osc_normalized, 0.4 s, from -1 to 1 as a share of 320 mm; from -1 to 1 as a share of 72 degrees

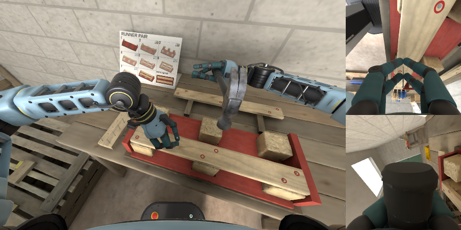R 567 -98 256, 20 98 2, -32 8 -95, 0, tips 19 23 127, 19 33 141, -19 11 140, -19 -10 140. L 328 5 136, -8 -46 -89, 99 -16 0, 0, tips 19 7 131, 19 -7 131, -19 -8 131, -19 8 131. Base. Head 0 50. Camera 131 -1 511, 63 0 -77, 0 -100 0

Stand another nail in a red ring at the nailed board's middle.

[0.000, -0.003, 0.000, 0.000, 0.000, 0.000, 1.00, 0.000, 0.000, 0.000, 0.000, 0.000, 0.000, 0.000, -0.001, 0.000, 0.000, 0.000, 0.000, -0.067, -0.192, -0.045, 0.002, 0.001, 0.018, 1.00, 0.000, 0.000, 0.000, 0.000, 0.000, 0.000, 0.000, 0.000, 0.000, 0.000, 0.000, 0.000, 0.000, 0.000, 0.000, 0.000, 0.000]
